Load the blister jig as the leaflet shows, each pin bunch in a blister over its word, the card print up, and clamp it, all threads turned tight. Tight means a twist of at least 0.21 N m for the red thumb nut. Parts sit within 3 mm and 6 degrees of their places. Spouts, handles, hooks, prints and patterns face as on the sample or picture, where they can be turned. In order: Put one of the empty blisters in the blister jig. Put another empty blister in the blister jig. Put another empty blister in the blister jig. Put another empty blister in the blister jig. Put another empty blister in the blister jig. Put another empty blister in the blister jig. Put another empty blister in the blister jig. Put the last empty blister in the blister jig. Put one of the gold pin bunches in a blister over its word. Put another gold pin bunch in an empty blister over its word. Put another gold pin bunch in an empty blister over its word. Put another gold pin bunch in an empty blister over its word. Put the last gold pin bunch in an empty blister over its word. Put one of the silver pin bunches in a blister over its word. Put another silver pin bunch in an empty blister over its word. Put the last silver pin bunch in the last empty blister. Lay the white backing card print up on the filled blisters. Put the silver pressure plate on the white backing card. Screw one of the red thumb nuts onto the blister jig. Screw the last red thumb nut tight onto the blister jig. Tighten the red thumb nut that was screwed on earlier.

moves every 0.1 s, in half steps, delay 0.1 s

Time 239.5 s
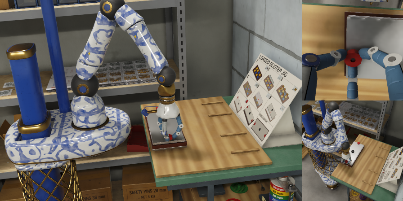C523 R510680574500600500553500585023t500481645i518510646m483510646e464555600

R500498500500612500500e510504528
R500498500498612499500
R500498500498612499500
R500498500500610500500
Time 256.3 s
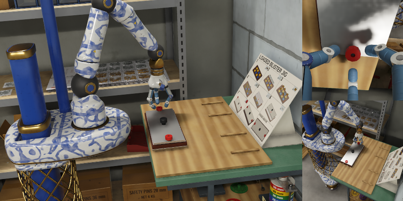C523 R501676646500600500405500530048t500468647i528516647m473516647e454552620

R500516500e507506514
R500514500t500503500i498499500m503498500
R500512500t500509500i493496500m507495500
Rt500512500i490494500m511493500
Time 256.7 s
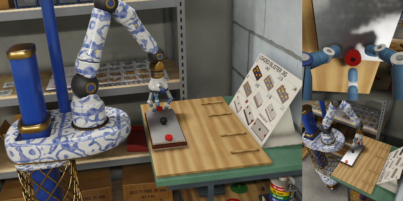C523 R501679646500600500405500530042t500471647i526515647m475515647e455554622

R500502500t500513500i490494500m511493500
Rt500506500i491495500m505497500
Rt500501500i495498500m500500499
Rt500505498i495498498m507496497
Rt500511495i489494494m515491493
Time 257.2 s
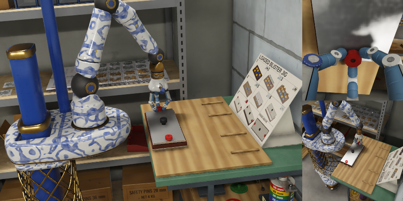C523 R501679646501600500405501530025t500480647i517510647m481511647e456554622

Rt500513494i487492492m517490492
Rm516491492
hold
R498500499499506502500t500511495
R498500499500544500500
R499500497500586500500t500512495i486492493m516491492
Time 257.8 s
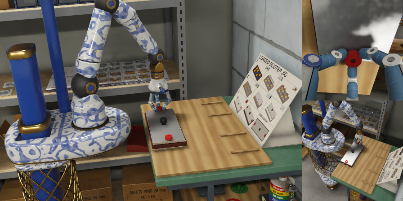C523 R502680646500600500406500535023t500481647i518509646m482510647e456554623

R499498497500608500500t500513494i483491491m517490491
R498500499500614500500t500515493i481491490m519488490
R498500499498614499500i480490489m520487489
R498498499497612501500m519487489e488504525
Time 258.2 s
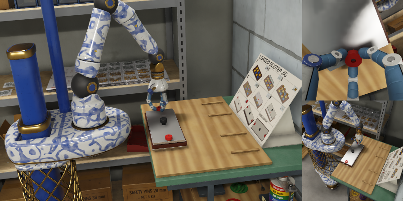C523 R502680646501600500458500591023t500482647i518509646m483511647e454554626

R500500500500612500500
R500500500500614500500
R500498500500612500500
R500500500498612499500t500514493i481492490m516488490
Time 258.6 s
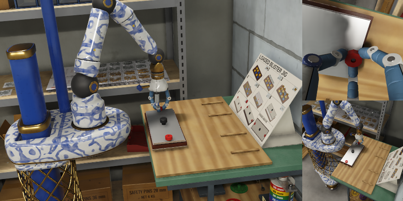C523 R501680646500600500538500592023t500482647i518509646m484510647e452555630

R500500500498610499500t500511495i485495493m512490493e484506528
R500498500500610500500
R500498500500612500500i484495492
R500500500498612499500t500512495i483495492
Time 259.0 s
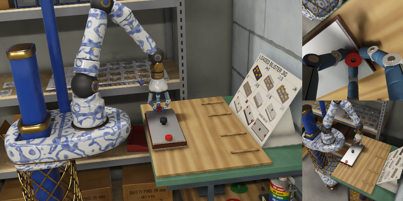C523 R501680646500600500594500535023t500481647i519509647m484510647e449556635

R502500501498600499500m511490494e484510530
R502498501501588498500
R503498499501582498500t500513494m512489493
R503500499500582500500t500514493i481495491m514487491
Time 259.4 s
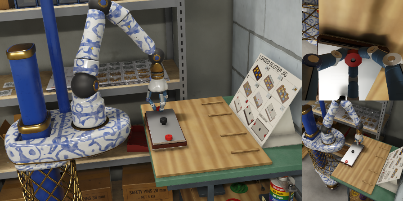C523 R501680646500600500594500466023t500481647i519508646m484511647e446558641

R503500499498582499500t500516492i479494489m515486490e486514532
R504498501498582499500i476496489m514484490
R503498499498582499500t500517492i477499490m513482490
R502498497500578500500i477502490m512478489
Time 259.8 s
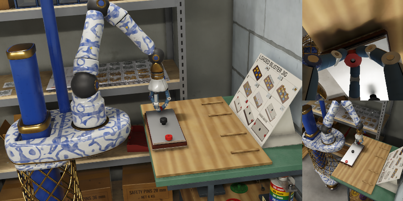C523 R501680646500600500559500419022t500482646i519502645m487515646e443561647

R502498497501550498500t501515493i476506491m510475489
R502498497501520498500t501515493i475509491m507472489
R502498497498506499500
hold
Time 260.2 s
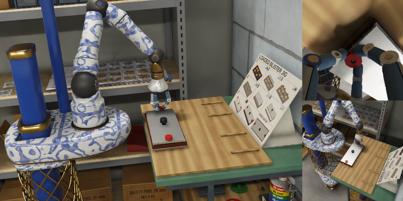C523 R501680646500600501534501406022t500482646i519499645m490517646e442562649

Rt501516493i476511492m507471489
Rt501512495i482506494m508479492
Rt500504498i495501498m503494498
Rt500500499i501501500m499500500
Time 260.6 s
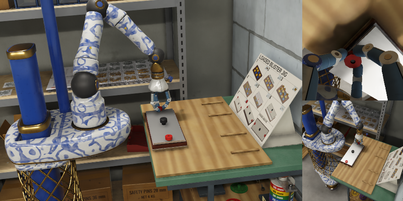C523 R501680646500600500533500406023t500481647i519498644m490518646e442562649

Rt500499500i502502500m499500500
R501498496t500499500m498500500
Rt500499499i502503500m497501500
Rt500496499i504506501m493501500
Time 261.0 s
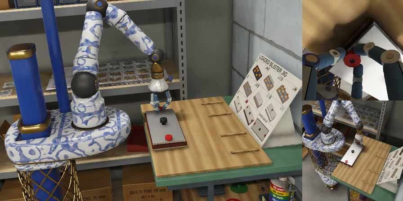C523 R501680646500600500532500405029t500477647i522499644m488519646e442562649

Rt500489499i509513501m487501500
Rt500483500i511516502m483501501
Rt500488500i509513501m485501500
Rt500495500i505508501
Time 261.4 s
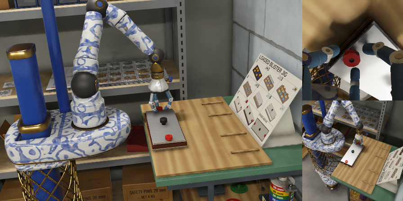C523 R501680646500600500532500405055t500462647i531515646m472519647e442562649

Rm495500500
hold
Ri500501500
R500498500
R500492500
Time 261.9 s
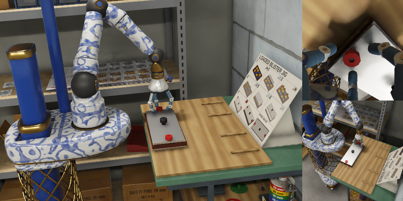C523 R501680646500600500532500405060t500462646i533519647m467519647e442562649

R500482500
R499466497
R497452493e474480478
R494440484e468474466
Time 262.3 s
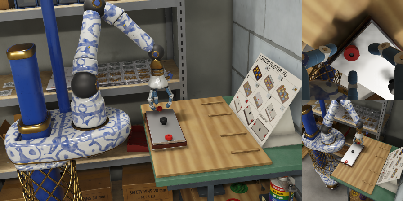C523 R501673645500600500532500405060t500462646i533519647m467519647e438559645

R491434474e465470452
R489432463e464468439
R485432454500500500500e463468434
R485438454
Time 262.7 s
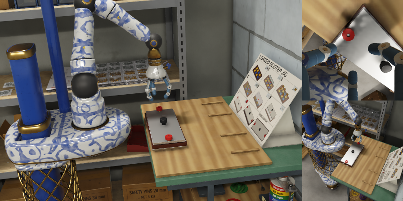C523 R499659638500600501532500405060t500462646i533519647m467519647e430552633

R485444458
R489458471
R492474483
R497486491
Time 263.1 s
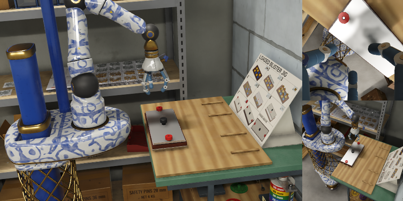C523 R497650631500600501532500405060t500462646i533519647m467519647e424550627

hold
hold
hold
hold
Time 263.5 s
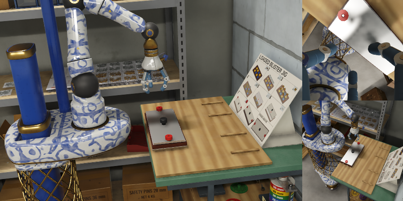C523 R496649631500600500532500405060t500462646i533519647m467519647e423550627

hold
hold
hold
hold
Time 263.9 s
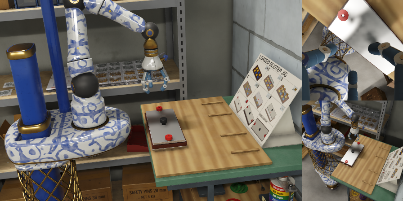C523 R496649631500600500532500405060t500462646i533519647m467519647e423550627

hold
hold
hold
hold
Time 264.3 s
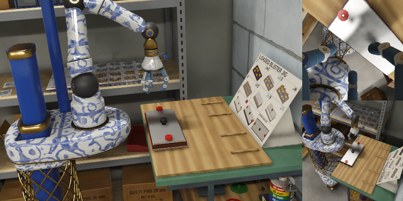C523 R496649631500600500532500405060t500462646i533519647m467519647e423550627

done
